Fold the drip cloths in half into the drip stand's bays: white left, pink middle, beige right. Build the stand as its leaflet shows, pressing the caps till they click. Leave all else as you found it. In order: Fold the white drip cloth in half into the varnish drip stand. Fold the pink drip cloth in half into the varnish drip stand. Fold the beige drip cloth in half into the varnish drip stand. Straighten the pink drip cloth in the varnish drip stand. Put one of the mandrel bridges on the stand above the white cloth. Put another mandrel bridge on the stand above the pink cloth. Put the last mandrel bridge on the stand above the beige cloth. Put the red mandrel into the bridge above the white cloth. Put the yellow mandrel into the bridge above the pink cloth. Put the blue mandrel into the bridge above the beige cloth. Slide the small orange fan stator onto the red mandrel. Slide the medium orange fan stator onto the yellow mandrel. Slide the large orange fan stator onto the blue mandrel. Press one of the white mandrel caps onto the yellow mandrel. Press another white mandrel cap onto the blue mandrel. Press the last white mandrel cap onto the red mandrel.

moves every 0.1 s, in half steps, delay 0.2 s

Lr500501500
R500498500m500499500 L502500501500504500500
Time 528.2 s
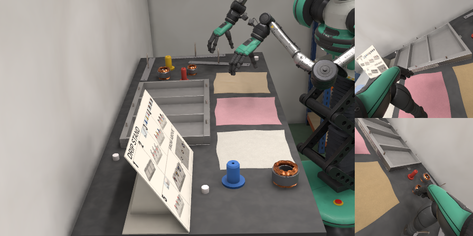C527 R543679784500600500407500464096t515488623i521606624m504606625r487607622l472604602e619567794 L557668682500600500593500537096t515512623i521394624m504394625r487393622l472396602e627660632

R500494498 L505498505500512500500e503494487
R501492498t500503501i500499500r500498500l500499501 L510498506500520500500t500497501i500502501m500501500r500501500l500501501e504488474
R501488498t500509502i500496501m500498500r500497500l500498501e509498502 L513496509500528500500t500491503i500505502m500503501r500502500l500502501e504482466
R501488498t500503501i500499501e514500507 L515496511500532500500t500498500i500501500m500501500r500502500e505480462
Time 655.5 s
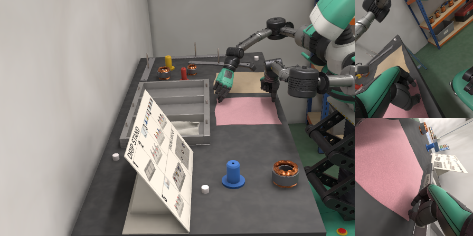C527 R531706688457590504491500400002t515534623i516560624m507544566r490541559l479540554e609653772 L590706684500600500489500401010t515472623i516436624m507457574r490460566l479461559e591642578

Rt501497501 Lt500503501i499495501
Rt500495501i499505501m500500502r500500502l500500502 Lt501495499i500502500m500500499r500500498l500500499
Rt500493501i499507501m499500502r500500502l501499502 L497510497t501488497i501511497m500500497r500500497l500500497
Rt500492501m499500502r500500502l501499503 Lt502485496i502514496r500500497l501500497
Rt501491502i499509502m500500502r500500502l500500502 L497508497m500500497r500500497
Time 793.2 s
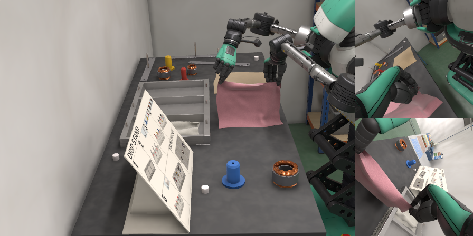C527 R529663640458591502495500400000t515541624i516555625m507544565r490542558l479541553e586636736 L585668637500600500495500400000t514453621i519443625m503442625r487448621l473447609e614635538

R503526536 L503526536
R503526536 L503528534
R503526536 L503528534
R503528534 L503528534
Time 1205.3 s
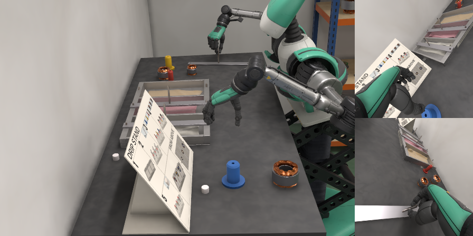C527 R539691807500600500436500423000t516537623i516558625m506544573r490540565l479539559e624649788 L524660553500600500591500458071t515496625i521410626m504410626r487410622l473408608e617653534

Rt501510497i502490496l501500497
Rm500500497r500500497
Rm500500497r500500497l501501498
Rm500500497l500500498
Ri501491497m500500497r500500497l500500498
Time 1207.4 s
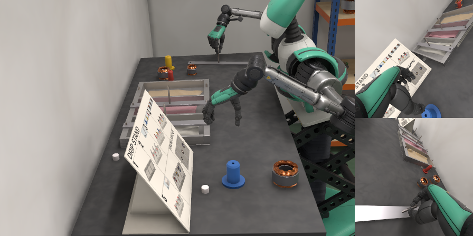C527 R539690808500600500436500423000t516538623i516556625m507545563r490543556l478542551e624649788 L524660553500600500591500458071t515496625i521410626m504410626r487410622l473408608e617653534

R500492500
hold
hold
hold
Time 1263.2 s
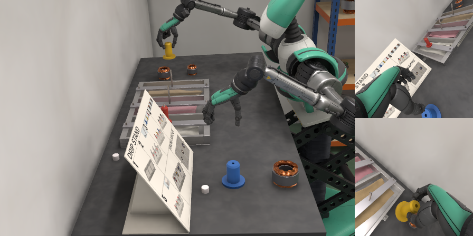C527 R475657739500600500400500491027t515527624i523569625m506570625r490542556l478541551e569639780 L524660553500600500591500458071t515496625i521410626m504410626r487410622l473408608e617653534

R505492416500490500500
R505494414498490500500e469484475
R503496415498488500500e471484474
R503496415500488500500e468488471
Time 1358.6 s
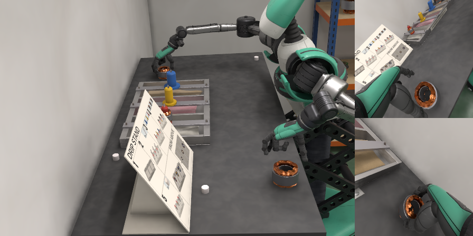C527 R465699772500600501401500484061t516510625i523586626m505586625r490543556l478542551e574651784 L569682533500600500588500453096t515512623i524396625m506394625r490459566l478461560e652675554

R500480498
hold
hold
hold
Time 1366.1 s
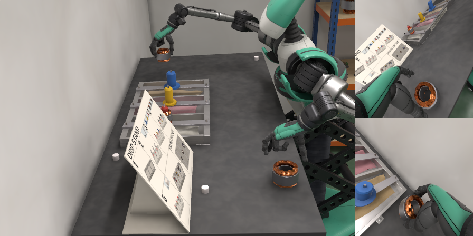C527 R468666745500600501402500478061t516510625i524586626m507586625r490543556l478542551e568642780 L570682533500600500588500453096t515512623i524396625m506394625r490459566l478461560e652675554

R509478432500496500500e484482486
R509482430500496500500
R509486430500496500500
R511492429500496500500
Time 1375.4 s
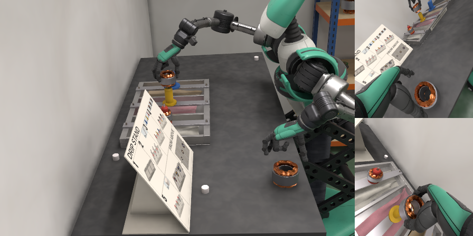C527 R476667667497600504405499468061t515510625i524586626m507586625r490543556l478542551e541633748 L570682533500600500588500453096t515512623i524396625m506394625r490459566l478461560e652675554

R502504501t504542489
R502504501
R502504500
R502502500
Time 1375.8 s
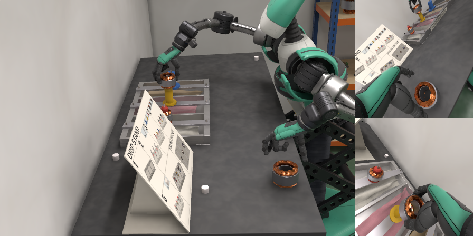C527 R476669667497600504405499468061t515510625i524586626m507586625r490543556l478542551e541634748 L570682533500600500588500453096t515512623i524396625m506394625r490459566l478461560e652675554

R502502500
R502502500e503496503
R502504500t501542489e500498500
R502504500e500500500
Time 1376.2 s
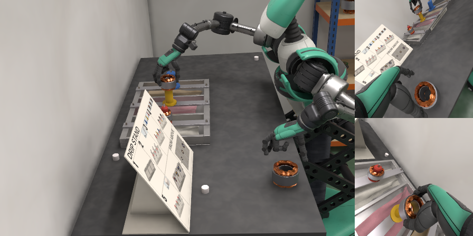C527 R476671667497600504405499468061t517510625i524586626m507585625r490543556l478542551e541635748 L570682533500600500588500453096t515512623i524396625m506394625r490459566l478461560e652675554

R502506500e500502502
R502504500
R502506501
R502504501
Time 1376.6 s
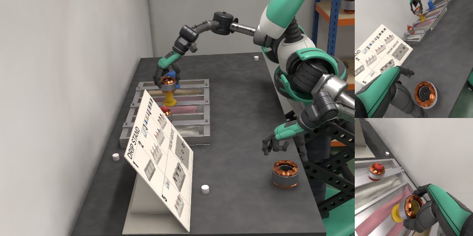C527 R476673666497600504405499468061t516510625i524586626m507585625r490543556l478542551e541635749 L569682533500600500588500453096t515512623i524396625m506394625r490459566l478461560e652675554

R502504500
R502502500
hold
hold
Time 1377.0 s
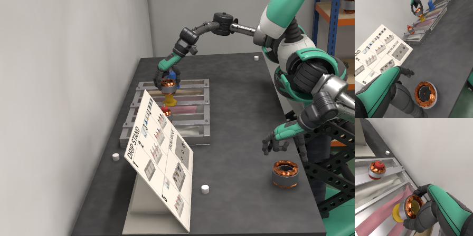C527 R476676667497600504405499468061t516510625i524586626m507585625r490543556l478542551e540636749 L570682533500600500588500453096t515512623i524396625m506394625r490459566l478461560e652675554

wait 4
R502494500
R502498500
R502504500
R502506501
R502504501t500542489
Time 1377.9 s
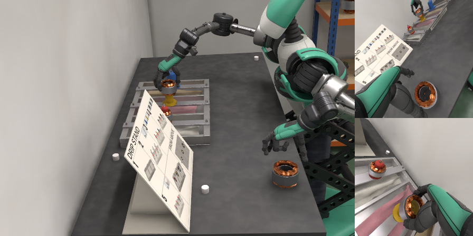C527 R476677666497600504405499468061t516510625i524586626m507585625r490543556l478542551e540636749 L570682533500600500588500453096t515512623i524396625m506394625r490459566l478461560e652675554

R502504500
R502504500
R502504500
R502504500
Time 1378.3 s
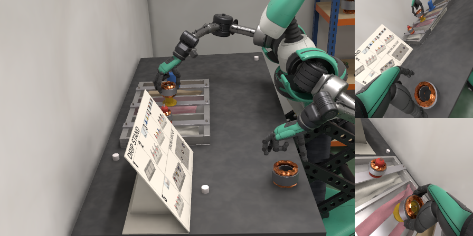C527 R476680667497600504405499468061t515510625i524586626m507586626r490543556l478542551e540638749 L570682533500600500588500453096t515512623i524396625m506394625r490459566l478461560e652675554

R502504500
R502504500
R502504501
R502504501t503541489
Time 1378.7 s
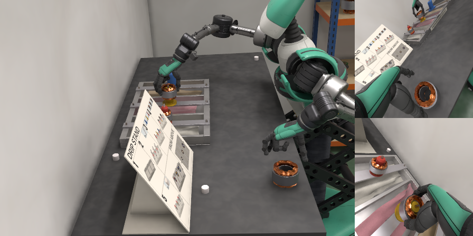C527 R476682666497600504405499468061t515510625i524586626m507586626r490543556l478542551e540639749 L570682533500600500588500453096t515512623i524396625m506394625r490459566l478461560e652675554

R502504500
R502504500
R502504500
R500502500
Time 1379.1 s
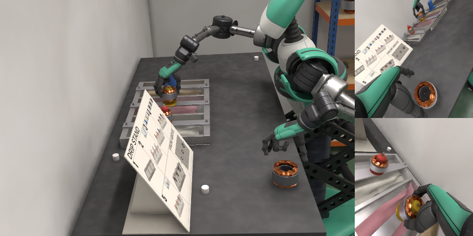C527 R476684667497600504405499468061t515510625i524586626m507586626r490543556l478542551e540640750 L570682533500600500588500453096t515512623i524396625m506394625r490459566l478461560e652675554

R500504500
R502502500
hold
R502496501
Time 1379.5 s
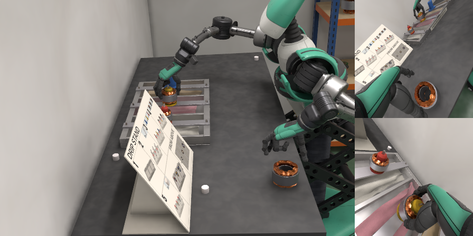C527 R475687666497600504405499468061t515510625i524586626m507586626r490543556l478542551e540641750 L570682533500600500588500453096t515512623i524396625m506394625r490459566l478461560e652675554

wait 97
R502496500t502539491i498484498m500476493
R502502500t501520498i499492500m500488498
Rt500499500i500500501m500500501
R502502500i500501500m500501500
Rt500499500i500501500m500501500
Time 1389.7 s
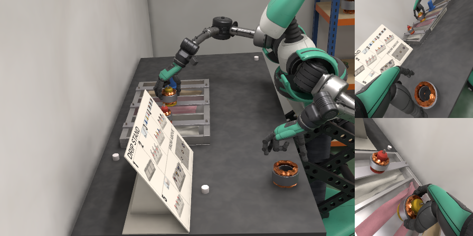C527 R476687667497600504405499468062t516509625i524587626m506586626r490543556l478542551e540641750 L570682533500600500588500453096t515512623i524396625m506394625r490459566l478461560e652675554

Rt500499500i500502500m500501500
Rt500497500i500503500m500503500
R500500502t500490499i500509499m500509499r500498503l500499501
Rt500491499r500498506l501498505
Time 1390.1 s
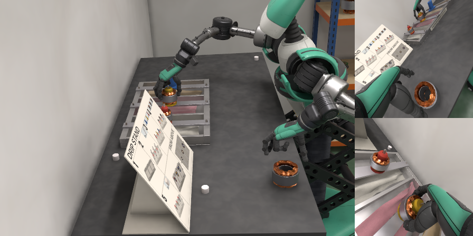C527 R476687666497600504405499468066t515507625i524589626m506588626r490543556l478542551e540641750 L570682533500600500588500453096t515512623i524396625m506394625r490459566l478461560e652675554

Rt500495500i500504500m500504500r500498506l500499504
Rt500497500i500503500m500502500r500500503l501498504
Rt500497500i500503500m500502500r500500502l501498503
Rt500497500i500501500r500500502l501499503
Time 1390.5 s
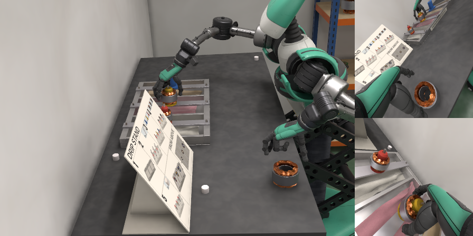C527 R476687667497600504405499468083t515498624i524597625m506597625r490540561l478540555e540641750 L570682533500600500588500453096t515512623i524396625m506394625r490459566l478461560e652675554

Rr500500502
R500498500t500499500m500501500r500500502
R500496500r500500502l500500501
Re502490501
R500496500
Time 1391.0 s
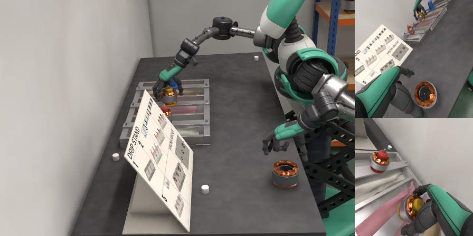C527 R476687667497600504405499468089t515495624i524599625m507599625r490540565l479539558e540641750 L570682533500600500588500453096t515512623i524396625m506394625r490459566l478461560e652675554

hold
hold
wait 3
R500500500
hold
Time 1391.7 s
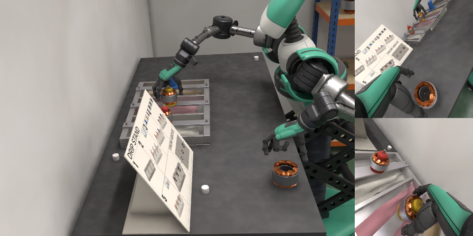C527 R476687667497600504405499468089t515495624i524599625m507599625r490540566l478538559e540640750 L570682533500600500588500453096t515512623i524396625m506394625r490459566l478461560e652675554

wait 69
R500480500
R500458500
R500434500i500501500
R501420504500500498500t500501500i500499500m500499500
R504418515497500497500
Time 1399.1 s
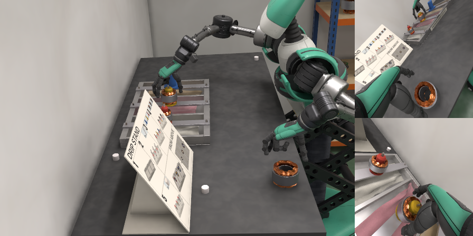C527 R475681667497600504405499468089t515495624i524599625m507599625r490540566l478538559e540637749 L570682533500600500588500453096t515512623i524396625m506394625r490459566l478461560e652675554

R506430533495500497500t500502500i500498500m500497500e518474522
R509454560t500505501m500498500
R514476579t500511501i499496500m500496500r500500498l501501499
R518490588t500502500i499500500m500499500r501500500l500501501
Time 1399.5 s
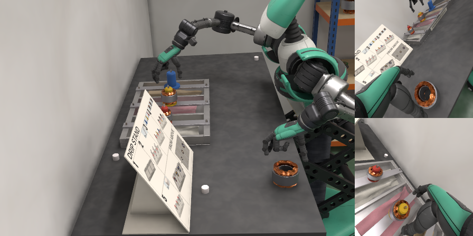C527 R476666670499600502405499468086t515496624i524597626m507598625r490540566l478538559e542633751 L570682533500600500588500453096t515512623i524396625m506394625r490459566l478461560e652675554

R521494590t500506500i500497500m500496500r500500499l500501500
R520496588t500497500m500499500r500500501l500500501
R520498588t500499500i500498500m500498500e551510555
R522498587i500498500m500499500e554506550 L500500500
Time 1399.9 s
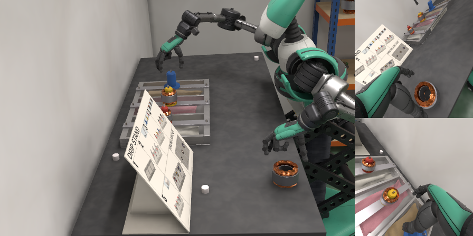C527 R480663688498600501405499468077t515503625i523595626m506594625r490540565l478539559e551635764 L570682533500600500588500453096t515512623i524396625m506394625r490459566l478461560e652675554

R524498587t500501500i500498500m500497500 L500502500
R526498586t500503500m500498500 L500504500
R529502588t500512500i500495500m500494499r500500498l500500498 L502508500
R530504585t500502500i500497500m500498500r500500501l501500500 L502510500
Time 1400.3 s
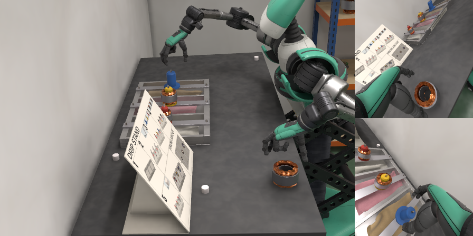C527 R484662707499600501405499468075t515502625i524592626m506592625r490540566l479539560e563638776 L570682533500600500588500453096t515512623i524396625m506394625r490459566l478461560e652675554

R532506585t500508500i500495500m500494500r500500499l500500499 L500514502
R533508582t500497500i500499500m500500501r500500501l500500501 L500516502500500498500
R537510581t500499499i500498500m500499500 L502518500
R539512581 L500518500
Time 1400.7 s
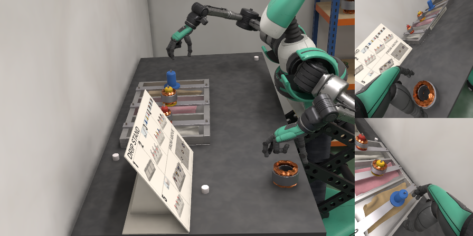C527 R491663725499600501405499468064t515509625i524588626m506587625r490540566l479539559e577642785 L570685533500600500588500453096t515512623i524396625m506394625r490459566l478461560e653675555

R541512578t500501500i500498500m500498500 L500518500
R543514578t500505500i500498500m500497500 L500516500
R545518577501500498500t500502500m500498500 L500516500
R547518577t500504500i500498500m500498500 L500518500
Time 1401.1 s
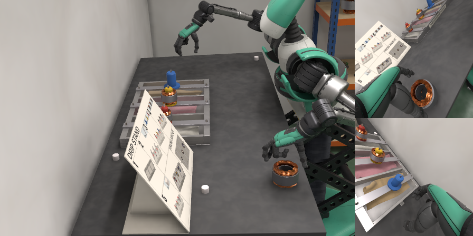C527 R500666745499600501405499468062t515508624i524585626m506586625r490540566l478539560e596648790 L570689533501600500588499453096t515512623i524396625m506394625r490459566l478461560e654676557

R546516575t500510500i500494500m500495500r500500498l501500498 L500518500
R547518572t500501500i500499500m500499500r500501500l501500500e564522500 L500516500
R549520572t500506500i500496500m500496500r500500499l500500499e561526495 L500518500
R551522571t500497500i500499500m500499500r500500501l500500501 L500518502
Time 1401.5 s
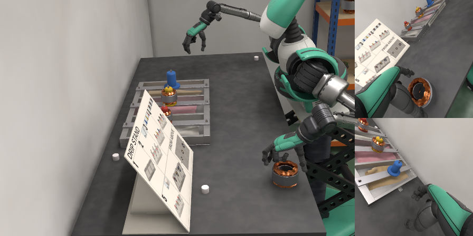C527 R509669759499600501405500468053t515514624i523582626m506582625r490540565l479539559e608650791 L570693533501600500588499453096t515512623i524396625m506394625r490459566l478461560e655677557

R555524569t500499500i500498500m500498500 L500516500e500512506
R556526564i500499500m500499500 L500516500
R557530562t500501500i500498500m500498500 L500514500
R560534559502500500500t500505500i500498500 L500512500
